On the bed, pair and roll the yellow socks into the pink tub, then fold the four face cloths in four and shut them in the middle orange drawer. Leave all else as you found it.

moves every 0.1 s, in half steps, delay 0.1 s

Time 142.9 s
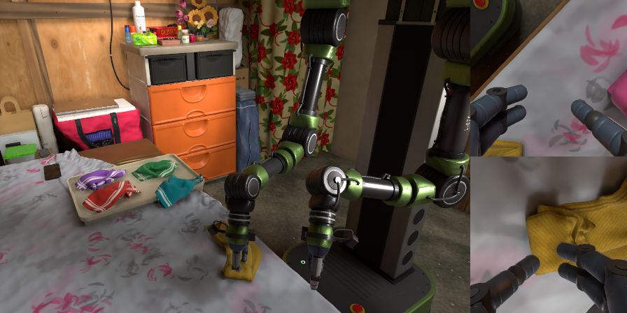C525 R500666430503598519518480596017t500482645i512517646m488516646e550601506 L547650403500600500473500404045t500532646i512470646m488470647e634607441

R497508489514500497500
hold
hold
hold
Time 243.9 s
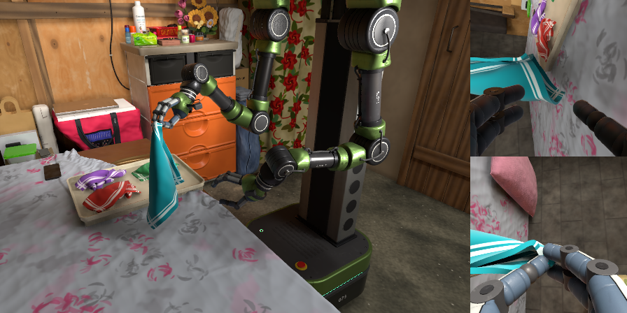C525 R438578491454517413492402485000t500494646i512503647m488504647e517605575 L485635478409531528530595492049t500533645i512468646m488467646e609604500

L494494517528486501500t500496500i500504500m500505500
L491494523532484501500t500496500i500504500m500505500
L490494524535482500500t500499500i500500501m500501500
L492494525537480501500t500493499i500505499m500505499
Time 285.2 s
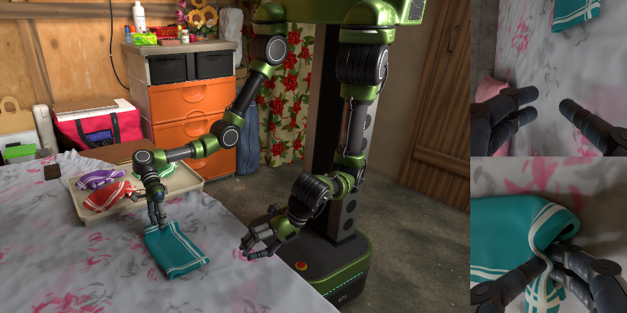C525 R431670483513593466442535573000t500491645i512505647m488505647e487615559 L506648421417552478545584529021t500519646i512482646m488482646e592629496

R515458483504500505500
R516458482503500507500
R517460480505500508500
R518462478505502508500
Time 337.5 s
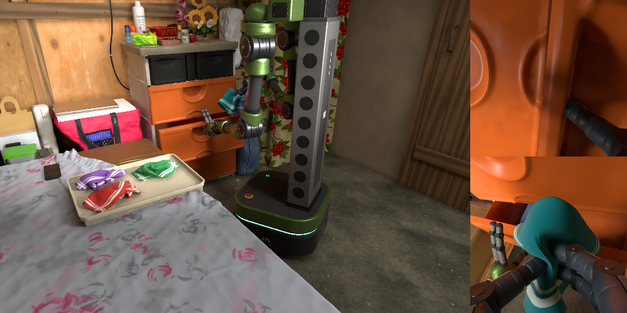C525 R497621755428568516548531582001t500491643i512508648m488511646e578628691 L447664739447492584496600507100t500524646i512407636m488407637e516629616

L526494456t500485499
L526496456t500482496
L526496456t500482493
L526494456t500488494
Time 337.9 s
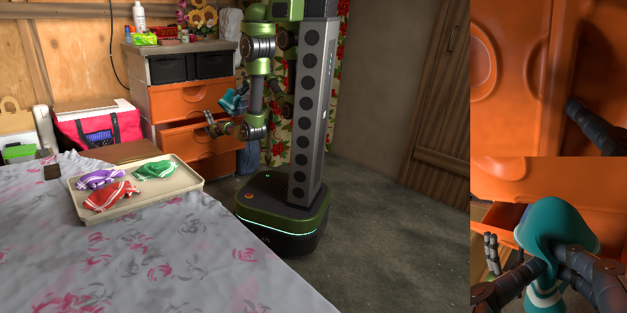C525 R497621755428568516548531582001t500491643i512508648m488511646e578628691 L451664733447492584496600507099t500524649i512407636m488407637e519629609

L525492457t500494495
L525492457t500497495
L525496457t500496495
L525498457t500491494
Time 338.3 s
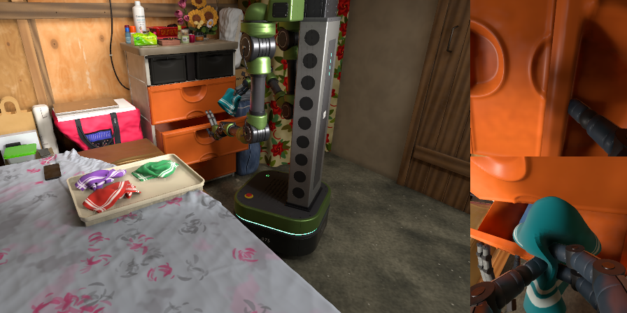C525 R497621755428568516548531582001t500491643i512508648m488511646e578628691 L455664727447491584496600507104t500528646i512407636m488407637e522629603

L522500461t500485494
L520500469t500481495
L513504477t500491500
Lt500504504
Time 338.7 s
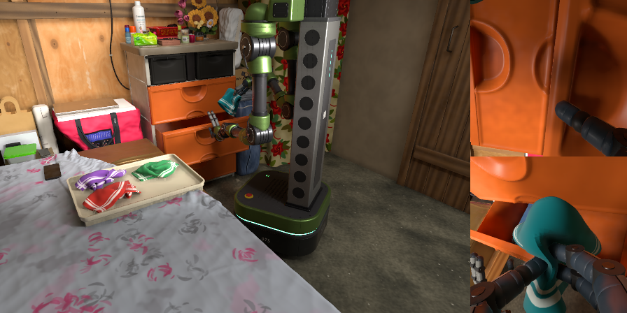C525 R497621755428568516547531582001t500491643i512508648m488511646e578628691 L458663721447492584496600507087t500511640i512407636m488407637e525629598

Lt500510505
hold
Lt500506502
hold
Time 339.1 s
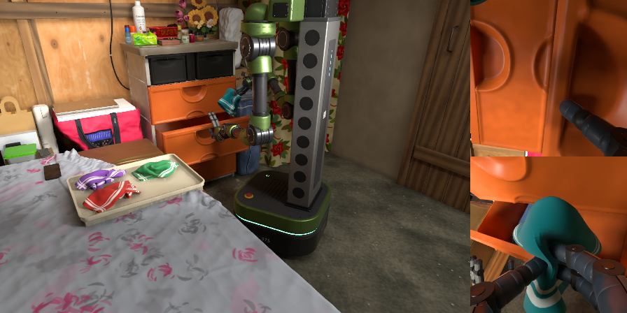C525 R497621755428568516548531582001t500491643i512508648m488511646e578628691 L458664721447492584496600507097t500521645i512407636m488407637e525629597

L502498499t500516501i500522510m500522510
L503496496496500497500t500521500i500531510m500530510
L505492493490500494500m500528508
L506486490484500491500i500518502m500516502
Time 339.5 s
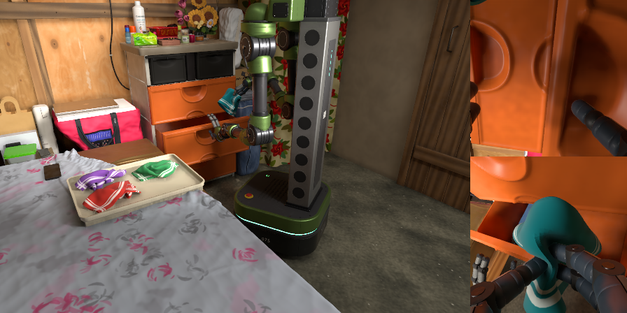C525 R497621755428568516548531582001t500491643i512508648m488511646e578628691 L459664720447494584497600505089t500539646i512433646m488433647e525629597

L508480489479500486500i500513501m500512500
L506478490474500485500i500513500m500511500
L507478492470500482500t500501500i500513500m500512500
L505478493470498482500i500512500m500512500
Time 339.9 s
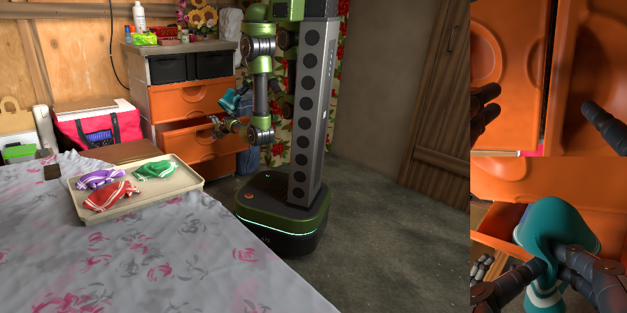C525 R497621755428568516548531582001t500491643i512508648m488511646e578628691 L460661719447510584505600492078t500543645i512448646m488447647e526629596

L504478495469498480500i500505500m500511500
L500480500469500480500i500505500m500505500
L498480505469500480500i500504500m500505500
L494482510467500481500t500497500i500503500m500501500
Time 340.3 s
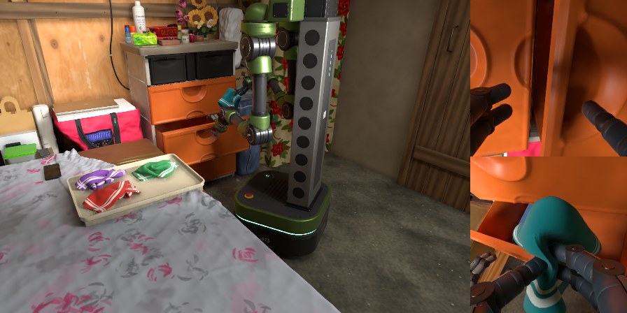C525 R497621755428568516548531582001t500491643i512508648m488511646e578628691 L460659718449530581516596475070t500543646i512456646m488456647e523629601

L491482514467500481500t500501500i500502500m500502500
L489482517468500479500t500501500
L488484520468500479500t500501500i500501500
L487488523468500479500m500501500
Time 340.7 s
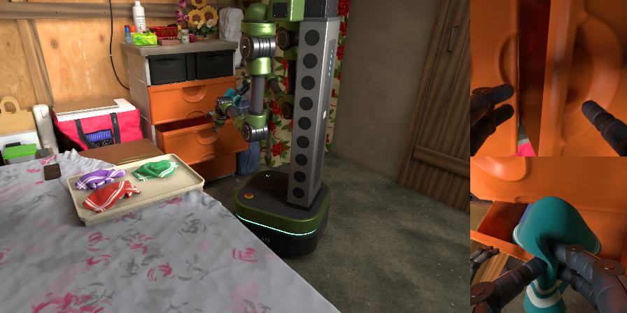C525 R497621755428568516548531582001t500491643i512508648m488511646e578628691 L458656721453549573527587459069t500543646i512457646m488457647e518629611

L485492526467500481500
L482500530470500482500
L480510534473500483500
L482522530474500485500
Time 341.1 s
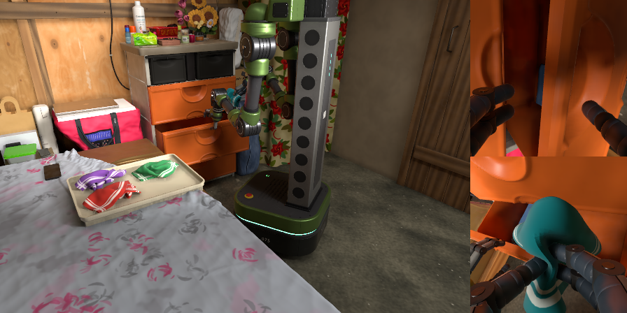C525 R497621755428568516548531582001t500491643i512508648m488511646e578628691 L456657725459565564535576445068t500543646i512458646m488458647e511627625

L484532525476500486500
L490542515483500489500
L495546507489500492500
L499548503493500495500
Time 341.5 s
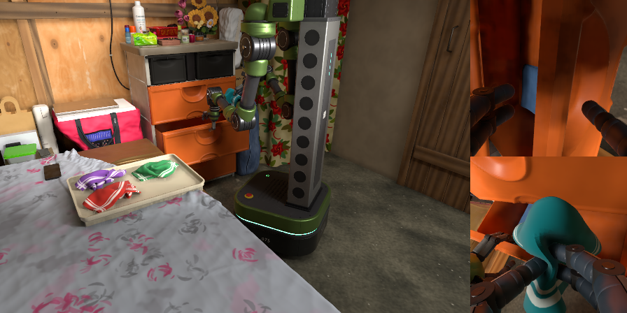C525 R497621755428568516548531582001t500491643i512508648m488511646e578628691 L453663729464575556540567437068t500543646i512458646m488458647e506624633

L500544500
L500538500496500497500
L500530500
L500518500
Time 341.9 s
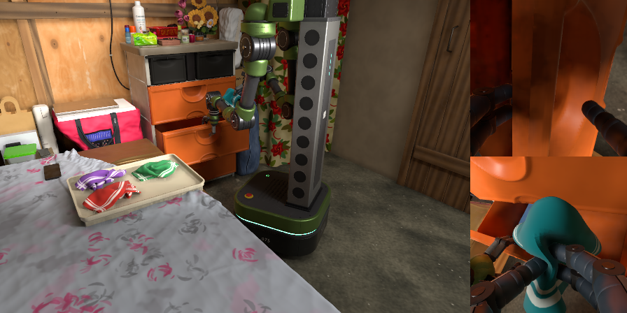C525 R497621755428568516548531582001t500491643i512508648m488511646e578628691 L453670729465577554541564436068t500543646i512458646m488458647e506624634

hold
hold
L501500497
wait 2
L501498497
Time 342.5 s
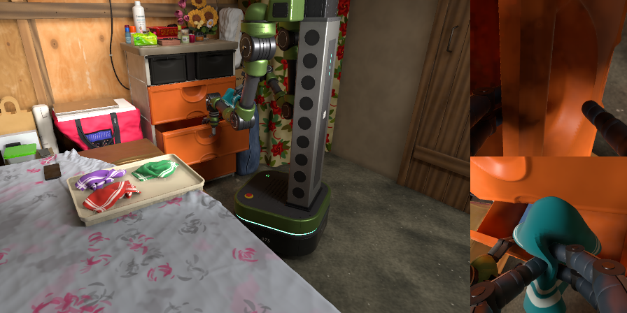C525 R497621755428568516548531582001t500491643i512508648m488511646e578628691 L453672729466577554541564435068t500543646i512458646m488458647e506624634

L503498494
L506498490
L507498487
L507498487
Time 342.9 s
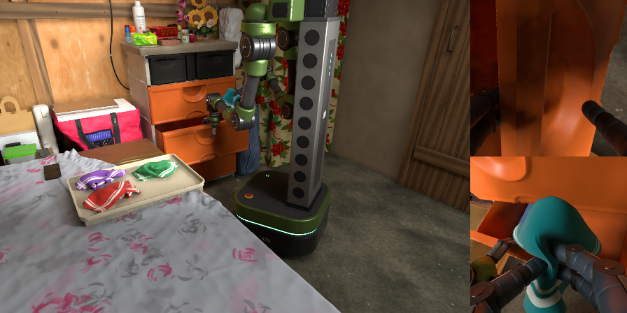C525 R497621755428568516548531582001t500491643i512508648m488511646e578628691 L454671728465577554541564435068t500543646i512457646m488458647e506624633

L509500486
L509500486
Li500502500m500502500
L504498491i500503500
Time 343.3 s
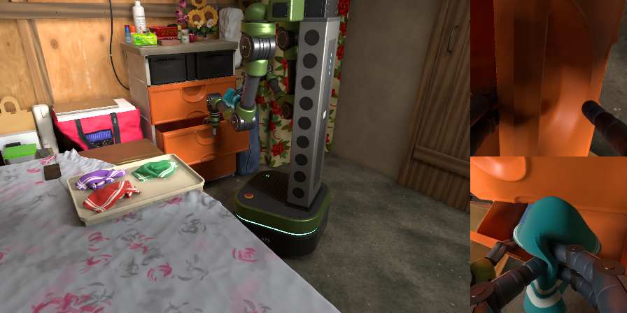C525 R497621755428568516548531582001t500491643i512508648m488511646e578628691 L455672726466577554541564435070t500543646i512456647m488456647e507625632

Lm500503500
Li500504500
Lm500504500
Li500504500
L505500493i500504500m500504499
L507500487i500504500
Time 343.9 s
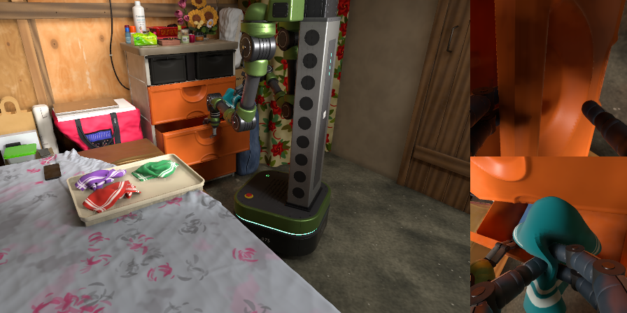C525 R497621755428568516548531582001t500491643i512508648m488511646e578628691 L455671726466577554541564435069t500543646i512457647m488457647e507625631

L509500484i500504500
L511500483
L511500483501500502500
L511500483
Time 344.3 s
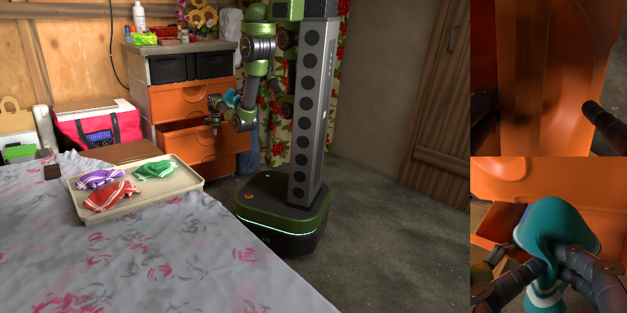C525 R497621755428568516548531582001t500491643i512508648m488511646e578628691 L456671724466577554541564435068t500543646i512458647m488458646e508625629

L510500481
L510500481m500503500
L510500481
L511500483503500501500
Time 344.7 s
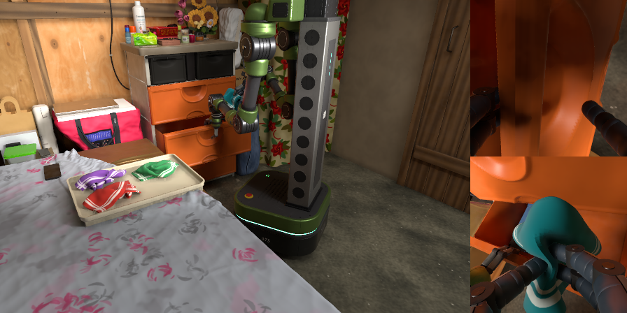C525 R497621755428568516548531582001t500491643i512508648m488511646e578628691 L458671722465576554541564435068t500543646i512458647m488458646e510626627

L511500483
L511500483i500504499
L510500481
L510500481m500502501
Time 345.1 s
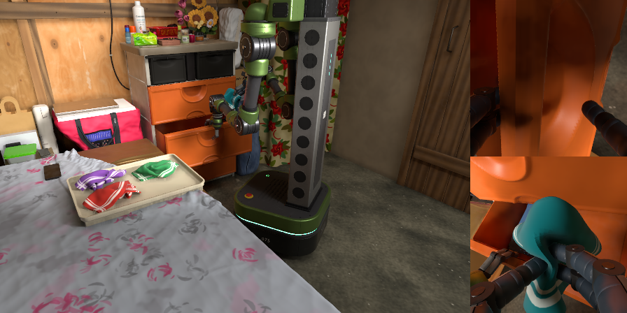C525 R497621755428568516548531582001t500491643i512508648m488511646e578628691 L459671720465576555541565436067t500543646i512459646m488459646e511627624

L510500481i500503500
L511500483
L511500483501500502500m500502500
L511500483i500503500
